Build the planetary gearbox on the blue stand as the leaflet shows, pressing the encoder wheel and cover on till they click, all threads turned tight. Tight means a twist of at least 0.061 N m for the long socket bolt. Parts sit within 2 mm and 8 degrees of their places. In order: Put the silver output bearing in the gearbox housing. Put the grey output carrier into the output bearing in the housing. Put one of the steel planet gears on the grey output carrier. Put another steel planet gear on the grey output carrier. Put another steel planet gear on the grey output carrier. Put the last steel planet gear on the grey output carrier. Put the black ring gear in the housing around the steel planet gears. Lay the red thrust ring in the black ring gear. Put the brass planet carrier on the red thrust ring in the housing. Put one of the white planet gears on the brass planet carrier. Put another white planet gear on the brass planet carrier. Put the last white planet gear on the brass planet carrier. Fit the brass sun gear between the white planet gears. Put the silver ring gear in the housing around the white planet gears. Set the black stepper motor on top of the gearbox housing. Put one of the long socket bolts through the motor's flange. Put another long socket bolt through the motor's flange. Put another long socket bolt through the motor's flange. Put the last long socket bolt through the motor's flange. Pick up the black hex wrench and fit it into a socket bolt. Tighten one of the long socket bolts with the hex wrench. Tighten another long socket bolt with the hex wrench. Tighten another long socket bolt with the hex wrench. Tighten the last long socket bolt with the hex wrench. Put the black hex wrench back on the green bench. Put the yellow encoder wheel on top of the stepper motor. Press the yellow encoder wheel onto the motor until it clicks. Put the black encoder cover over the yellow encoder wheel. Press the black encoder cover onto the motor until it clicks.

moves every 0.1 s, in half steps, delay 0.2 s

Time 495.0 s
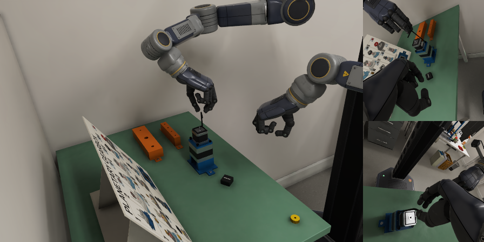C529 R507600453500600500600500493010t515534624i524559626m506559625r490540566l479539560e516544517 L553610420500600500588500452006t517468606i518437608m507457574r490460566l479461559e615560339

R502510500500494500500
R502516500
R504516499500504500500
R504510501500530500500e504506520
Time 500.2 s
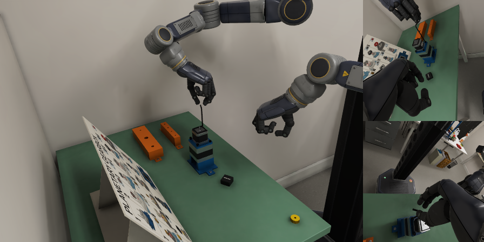C529 R507600467500600500600500490009t515535624i524559626m506559625r490540566l479539560e520543530 L553610420500600500588500452006t517468606i518437608m507457574r490460566l479461559e615560339

hold
R502502500500496500500
R500508500500492500500
R500514500
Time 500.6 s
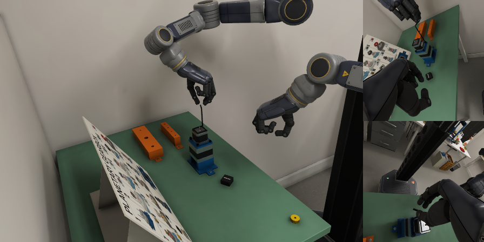C529 R507600467500600500600500492009t515535624i524559626m506559625r490540566l479539560e519542529 L553610421500600500588500452006t517468606i518437608m507457574r490460566l479461559e615560339

R500518502500498502500
R502514502500518502500e504504511
R504506501500546500500e512502532
R508500500500576500500
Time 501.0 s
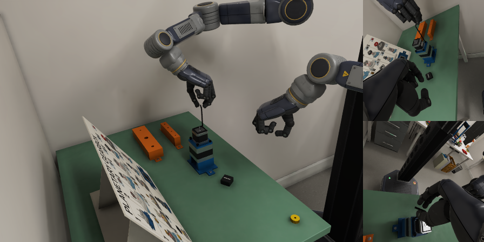C529 R507603467500600500600500496009t515535624i524559626m506559625r490540566l479539560e519544528 L552610420500600500588500452006t517468606i518437608m507457574r490460566l479461559e615560339

R516498497500602500500e548514588
R523498493498616500500e562510598
R528498488498618502500e570500594
R528498484498612502500e564486575
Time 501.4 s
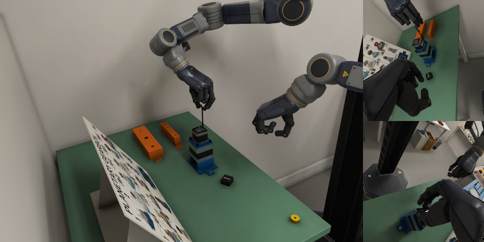C529 R508604467500600501584501446010t515535624i524559626m506559625r490540566l479539560e525545540 L552610420500600500588500452006t517468606i518437608m507457574r490460566l479461559e615560339

R520498480498600500500e550468555
R516498478498590500500e528432529
R511498482498576500500t500499500e512418508
R507498484498560502500
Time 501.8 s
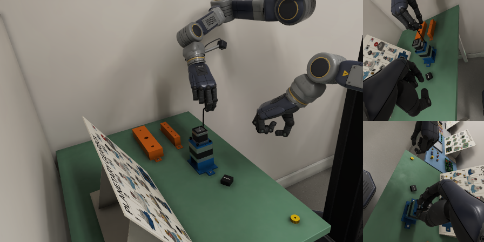C529 R513604464500600501517501402010t515534624i524559626m506560625r490540566l479539560e538542557 L553610421500600500588500452006t517468606i518437608m507457574r490460566l479461559e615560339

R505498485500552502500e490442482
R507498486500550500500t500501500e486478482
R505500485498554500500e483510487
R501500485498558500500
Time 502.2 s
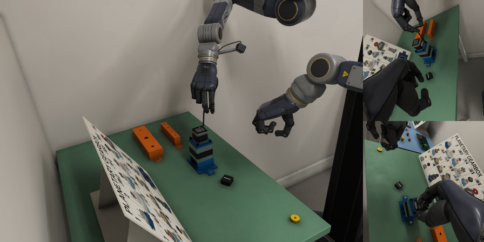C529 R514604460500600501469501405011t515533625i524559626m506559625r490540566l479539560e539526556 L552610420500600500588500452006t517468606i518437608m507457574r490460566l479461559e615560339

R497498484500562500500
R495498483500564502500
R490498482500576502500t501501499e446550433
R486498478500596500500e431544399 Le498504500
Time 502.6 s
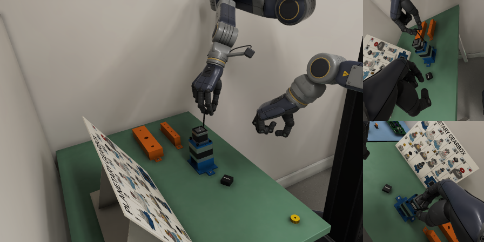C529 R514604457501600501433501426010t515534625i524559626m506560625r490540566l479539560e534532552 L553610421500600500588500452006t517468606i518437608m507457574r490460566l479461559e615560339

R480498480500612500500e429540367
R474498483502618502500e440538361
R478500490502608502500e460520377
R483500497502588502500e475486405
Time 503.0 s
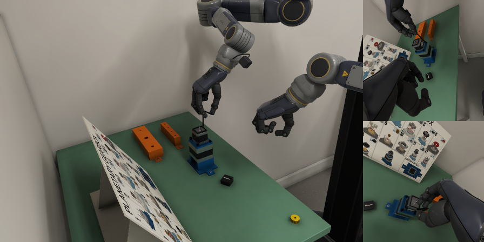C529 R511604453501600499401501485010t515534624i524559626m506560625r490540566l479539560e521542533 L552610421500600500588500452006t517468606i518437608m507457574r490460566l479461559e615560339

R488496500e487448445 Le500500500
R496494501502484500500t500501501e500444500
R502488502500434498500
R507482503500402498500
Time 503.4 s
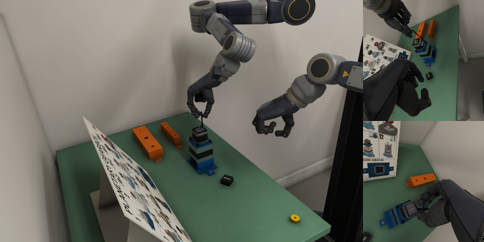C529 R506604451499600500410500544010t515534624i524559626m506560625r490540566l479539560e515539514 L552610420500600500588500452006t517468606i518437608m507457574r490460566l479461559e615560339

R507482503500390500500t500499500
R507488503500388500500t500499500e553474612
R507492503498396500500e555474595
R504494501498414500500e546474566
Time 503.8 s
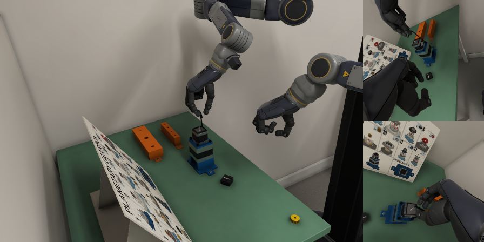C529 R507601451501600501402501483009t515535625i524559626m506559625r490540566l479539560e521532531 L553610420500600500588500452006t517468606i518437608m507457574r490460566l479461559e615560339

R504498501498428500500 Le496492499
R504498501498434500500
R500496502498438500500
R500498502498440500500
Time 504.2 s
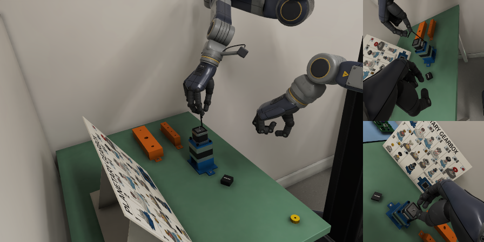C529 R508600452500600501433501425010t515534625i524559626m506559625r490540566l479539560e530526546 L553610421500600500588500452006t517468606i518437608m507457574r490460566l479461559e615560339

R500498502498442500500e503536514
R502498502500440500500
R503498504500430500500
R503500504500418498500e480572482
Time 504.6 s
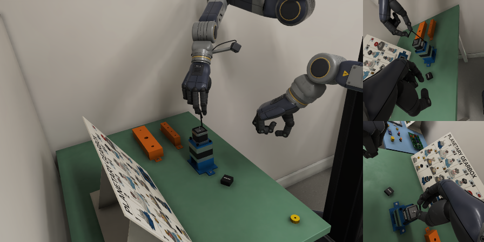C529 R507600452500600501473500404010t515534625i524559626m506559625r490540566l479539560e532528550 L553610420500600500588500452006t517468606i518437608m507457574r490460566l479461559e615559339

R503500504500408500500
R502500502500396500500e456538433
R500500502500388500500
R498498502502384500500e449502398
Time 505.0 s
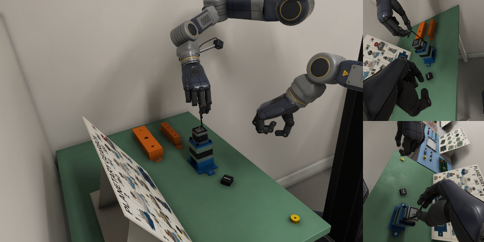C529 R507600453500600500531500405010t515534625i524559626m506559625r490540566l479539560e529542546 L552610421500600500588500452006t517468606i518437608m507457574r490460566l479461559e615559339

R498498502502386502500
R500498500502402502500e467484403
R500498502502426502500
R500498502502460502500
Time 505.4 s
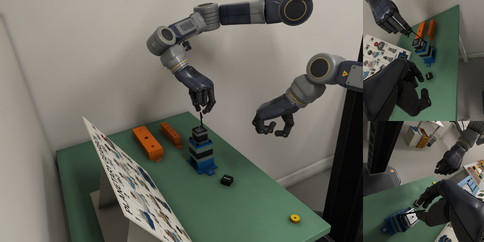C529 R507600453500600500592500460010t515534625i524559626m506559625r490540566l479539560e519545526 L552610420500600500588500452006t517468606i518437608m507457574r490460566l479461559e615559339

hold
hold
R500498502500500500500
hold
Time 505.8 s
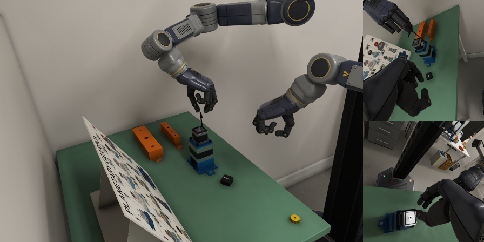C529 R507600453500600500600500493010t515534625i524559626m506559625r490540566l479539560e516543517 L553610420500600500588500452006t517468606i518437608m507457574r490460566l479461559e615560339

hold
hold
R502500502e502512500
Re502524498
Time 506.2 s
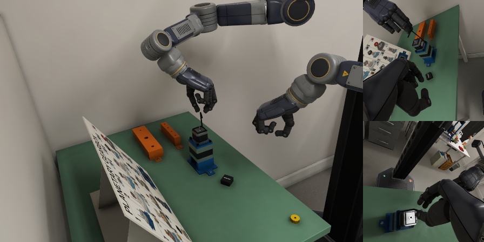C529 R507600453500600500600500493010t515534625i524559626m506559625r490540566l479539560e516543517 L553610420500600500588500452006t517468606i518437608m507457574r490460566l479461559e615560339

Re501530494
R502504500500496500500
R500510500500490500500
R500514500500490502500
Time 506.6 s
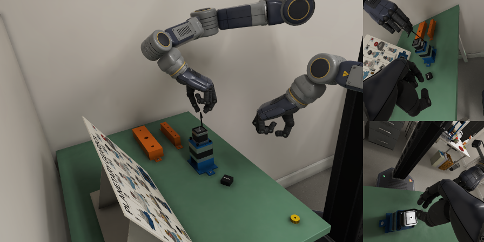C529 R507600453500600500600500494010t515534625i524559626m506559625r490540566l479539560e516547517 L553610420500600500588500452006t517468606i518437608m507457574r490460566l479461559e615559339

R502516500500498502500e499500494
R504512501500524500500e503504516
R506504501500554500500e510512543
R504500501498582500500
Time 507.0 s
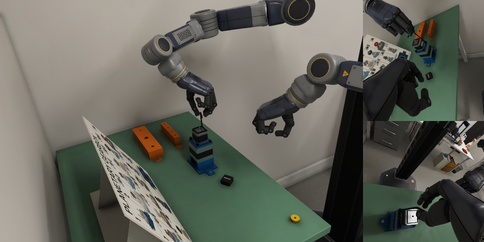C529 R506603453500600501600500496010t515534625i524559626m506559625r490540566l479539560e516548515 L553610420500600500588500452006t517468606i518437608m507457574r490460566l479461559e615559339

R496500503498604500500
R489498504500616500500
R483498507500620500500e551514594
R482498512498616502500e554500589
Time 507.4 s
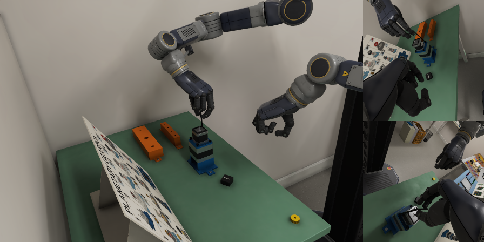C529 R506604453500600501576501436010t515534625i524559626m506559625r490540566l479539560e521553530 L553610420500600500588500452006t517468606i518437608m507457574r490460566l479461559e615559339

R484498513498610502500t500501499e552488577
R489498514498600500500e542476559
R495498515498588500500
R497498515498582502500e521476526
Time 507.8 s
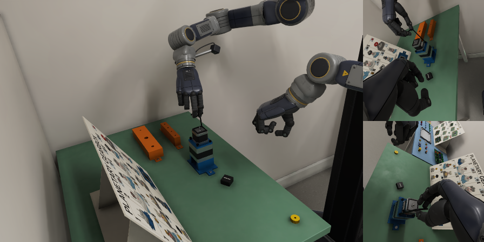C529 R502604456500600501502501400010t515534624i524559626m506559625r490540566l479539560e532553548 L553610421500600500588500452006t517468606i518437608m507457574r490460566l479461559e615559339

R501498514500578500500e513488516
R503498514500578500500e505500507
R503500516500578500500e497512496
R505500515500582500500t500501500e484520479
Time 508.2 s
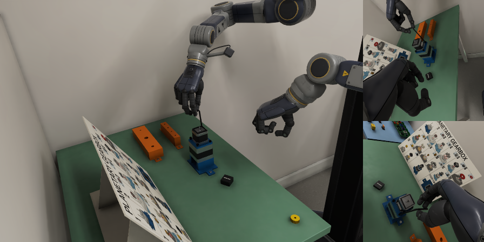C529 R501604459500600501445501417010t515534624i524559626m506559625r490540566l479539560e538548556 L553610420500600500588500452006t517468606i518437608m507457574r490460566l479461559e615559339

R507498515500590500500
R511498516500600502500
R515498515502608502500e442534412
R519500513502612500500e438526394
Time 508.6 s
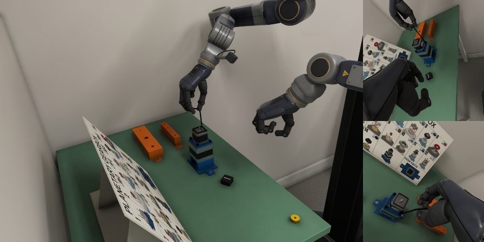C529 R502604462500600499406500466010t515534624i524559626m506559625r490540566l479539560e535552552 L553610421500600500588500452006t517468606i518437608m507457574r490460566l479461559e615559339

R520500508502598500500e444498403
R519498504504568499500t500501501e459484428
R513494504504508499500e487476486
R507492503502452500500e515472544
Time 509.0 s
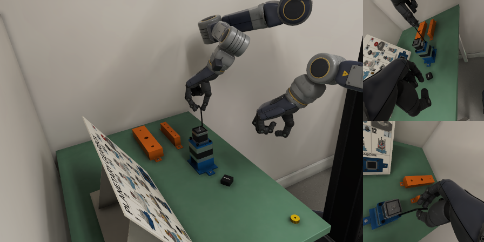C529 R505604465499600499408500539010t515534624i524559626m506559625r490540566l479539560e524557534 L552610420500600500588500452006t517468606i518437608m507457574r490460566l479461559e615559339

R505486503502412500500t500500499e538458588
R507482503500392500500e562452608
R509486502500392500500
R506490501500398500500
